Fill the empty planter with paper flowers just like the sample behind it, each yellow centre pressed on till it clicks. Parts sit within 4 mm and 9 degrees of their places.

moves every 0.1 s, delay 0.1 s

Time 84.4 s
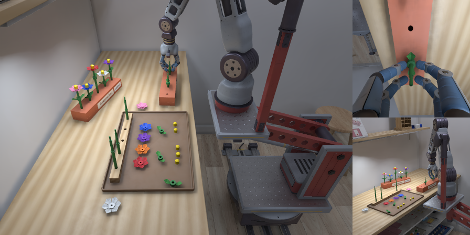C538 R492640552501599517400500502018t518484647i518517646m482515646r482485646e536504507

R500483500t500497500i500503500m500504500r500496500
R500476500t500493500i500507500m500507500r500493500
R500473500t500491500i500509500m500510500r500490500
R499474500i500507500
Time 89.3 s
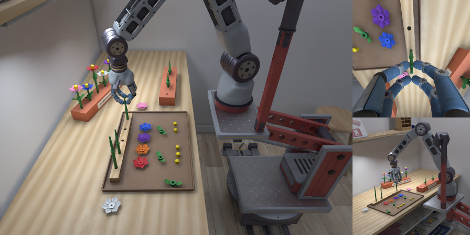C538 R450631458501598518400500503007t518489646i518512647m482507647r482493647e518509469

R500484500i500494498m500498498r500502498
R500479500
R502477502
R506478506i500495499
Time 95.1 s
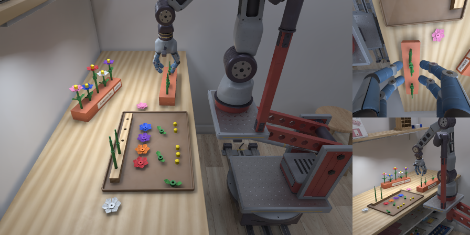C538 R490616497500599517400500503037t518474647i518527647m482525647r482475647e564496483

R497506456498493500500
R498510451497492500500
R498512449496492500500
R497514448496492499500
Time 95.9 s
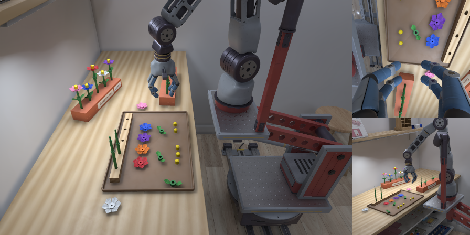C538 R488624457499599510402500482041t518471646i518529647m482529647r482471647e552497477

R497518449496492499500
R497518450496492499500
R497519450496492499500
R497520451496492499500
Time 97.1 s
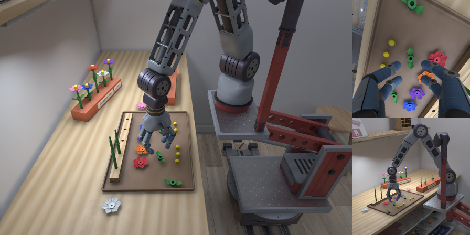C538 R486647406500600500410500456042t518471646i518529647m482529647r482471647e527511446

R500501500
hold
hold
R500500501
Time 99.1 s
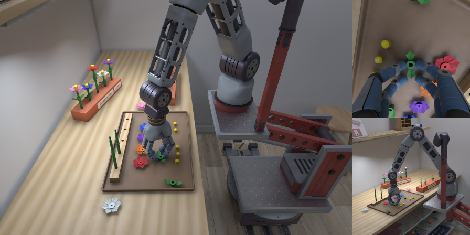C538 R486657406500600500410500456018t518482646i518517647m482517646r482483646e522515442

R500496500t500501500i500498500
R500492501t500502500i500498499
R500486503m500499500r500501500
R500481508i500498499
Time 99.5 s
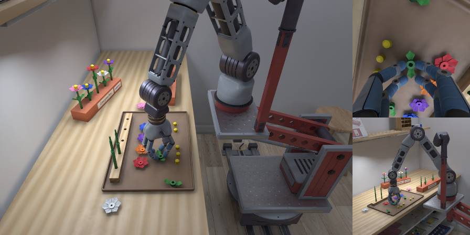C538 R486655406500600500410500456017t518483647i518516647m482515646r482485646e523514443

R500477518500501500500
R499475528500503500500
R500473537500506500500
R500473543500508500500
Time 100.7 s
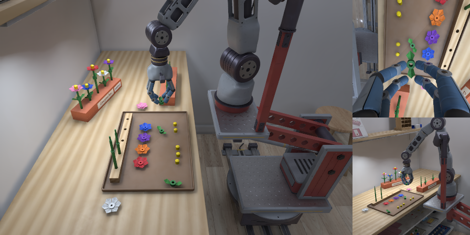C538 R486625454500600499402500481016t518484647i518516647m482514646r482486646e551498478

R499480550502508500500i500497500m500499500r500501500
R499480550501508500500
R499481550501508500500t500502500
R500483549501507500500t500502499
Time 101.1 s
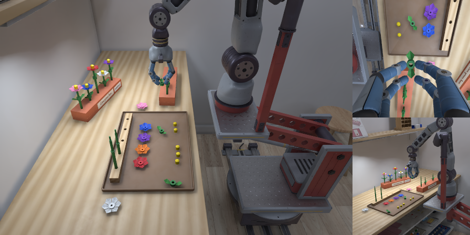C538 R486616475500600499400500493016t518484647i518515647m482514646r482486646e561497483

R500488544501506500500i500498499
R499491539501504500500
R499497531501503500500
R499502524
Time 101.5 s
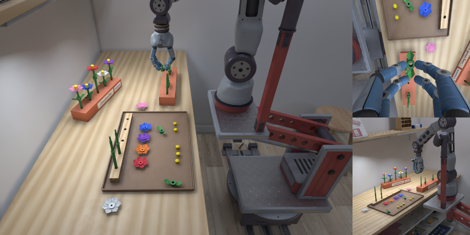C538 R486610495500600499400500502015t518484646i518515647m482513646r482487646e564496484

R499505514
R500506506
hold
R500501500
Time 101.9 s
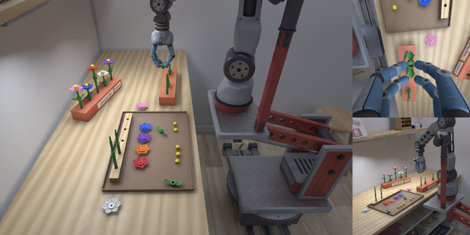C538 R486612501500600499400500503015t518484646i518515647m482513646r482487646e562496484

hold
hold
hold
R502502500
R504505500
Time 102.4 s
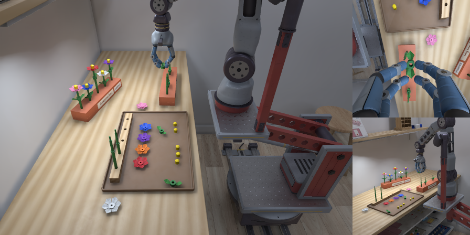C538 R486612501500600500400500503015t518484646i518515647m482513646r482487646e562496484

R506506500
R508506499
R508506499
R507506500
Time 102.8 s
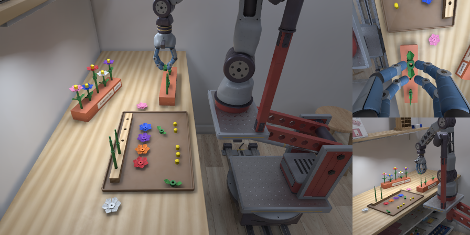C538 R489615501500600500400500503015t518484646i518515647m482513646r482487646e563496484

R504506500
R501506500
R500506500
R500506500
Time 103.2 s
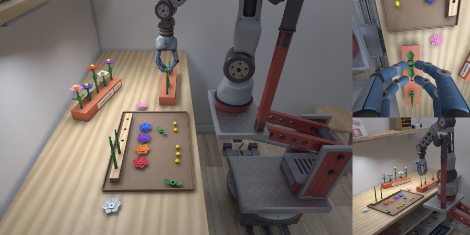C538 R490617501500600500400500503015t518484646i518515647m482513646r482487646e563496484

R500507500
R500508500
R500507500
R500505500
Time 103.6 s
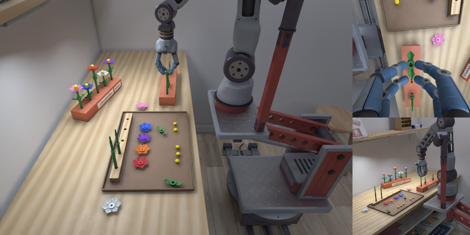C538 R490620501500600500400500503015t518484646i518515647m482513646r482487646e560497485

R500503500
hold
hold
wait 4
R500501500499499500500
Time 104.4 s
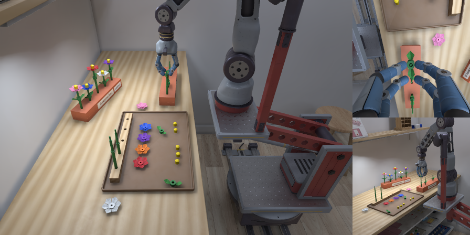C538 R490621501500600500400500503015t518484646i518515647m482513646r482487646e559497485

R500502500498499500500
R500502500498499500500
R500503500
R500504500
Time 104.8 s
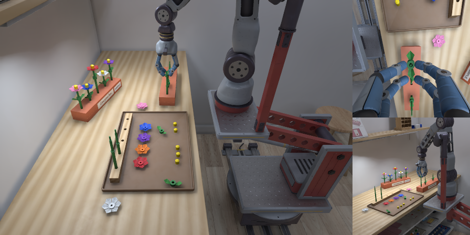C538 R490622501500600497400500502015t518484646i518515647m482513646r482487646e558497485

R500504500
R500505500
R500507500
R501510500501501500500
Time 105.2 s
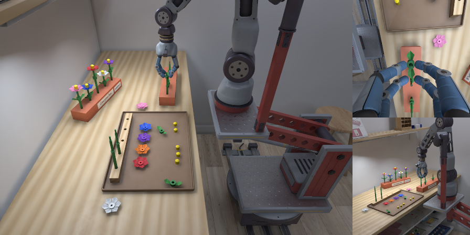C538 R490624501500600497400500502015t518484646i518515647m482513646r482487646e557497486

R501512500
R500514500501501500500
R500514500501501500500
R500513499501501500500
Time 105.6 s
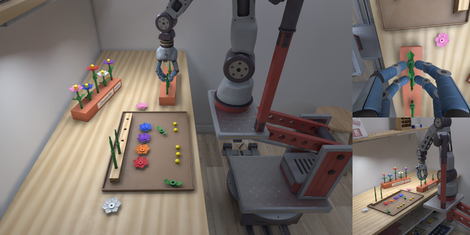C538 R490630501500600499400500503015t518484646i518515647m482513646r482487646e553497487

R500511499501501500500
R500507500
R500504500
R500502500
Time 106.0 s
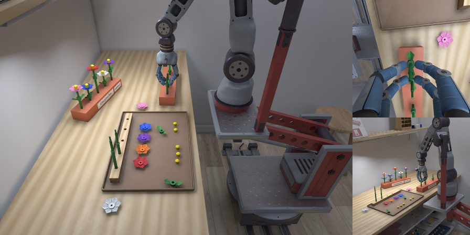C538 R490634501500600500400500504015t518484646i518515647m482513646r482487646e549498488

R500501500
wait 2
R500500500t500501500i500499500
R500499500t500499500i500500501
Ri500501500m500501500r500499500
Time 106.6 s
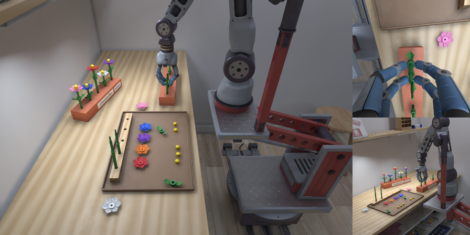C538 R490634501500600500400500504014t518484646i518515647m482513646r482487646e548498488

R500498500t500499500
R500495500t500499500i500501499m500502500r500498500
R500491500t500499500i500502500m500502500r500498500
R500483500t500495500i500505500m500506500r500494500
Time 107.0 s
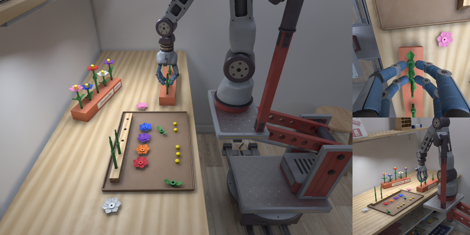C538 R490633501500600500400500504017t518483647i518516647m482514646r482486646e549498487

R500476500t500492500i500509500m500510500r500490500
R500473500t500492500i500509500m500510500r500490500
R499474499
R498478496m500504500
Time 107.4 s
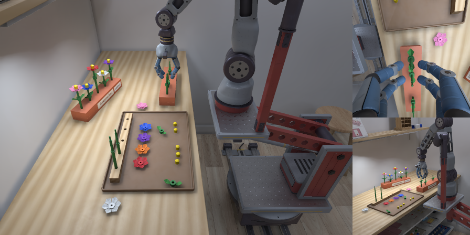C538 R491624501500600500400500504032t518475647i518523647m482523646r482477646e558497485

R496483491
R492487482r500499500
R488489472501500500500
R484491462502500500500
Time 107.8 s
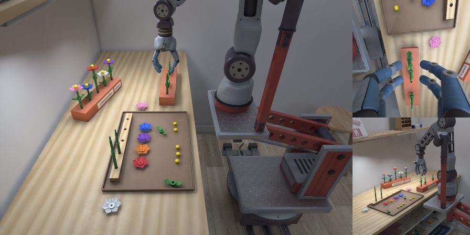C538 R489616497500600500400500504037t518473647i518527647m482526646r482474646e563496484

R481493455503500500500
R480496452503500499500
R480498451502500500500
R480499451502500500500
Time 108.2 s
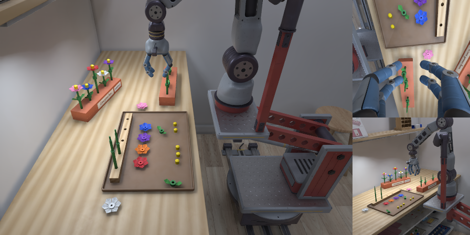C538 R481612479500600505400500504037t518473647i518527647m482526646r482474646e558497483

R479499451502499500500
R479500451502499500500
R480501451502500500500
R479502451502500500500
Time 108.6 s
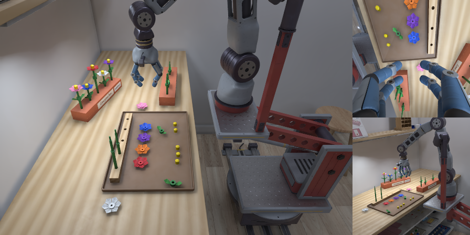C538 R472612458501600509400500504037t518473647i518527647m482526646r482474646e547498477

R479502451502500500500
R480502451502500500500
R480504452502500500500
R480505452502500500500
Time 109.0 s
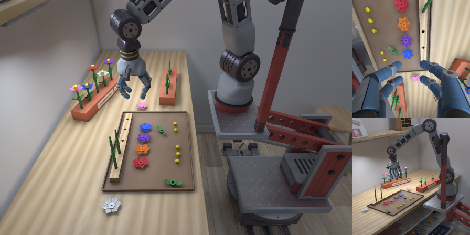C538 R463612436501599513400500504037t518473647i518527647m482526646r482474646e534503466

R480506453502500500500
R482508458502500500500
R485510465
R489511473501500501500
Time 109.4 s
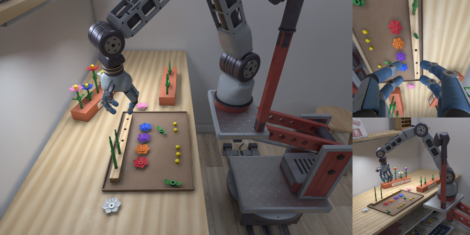C538 R455615417501599517400501504037t518473647i518527647m482526646r482474646e523510454

R492512480
R495510489
R498508496
R500504499
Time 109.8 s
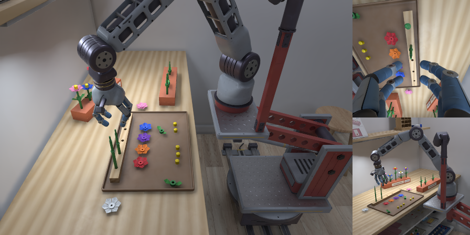C538 R451620408501598518400500504037t518473647i518527647m482526646r482474646e517516447

hold
R500500500
hold
hold
R500507499t500503500i500496500m500497500r500503500
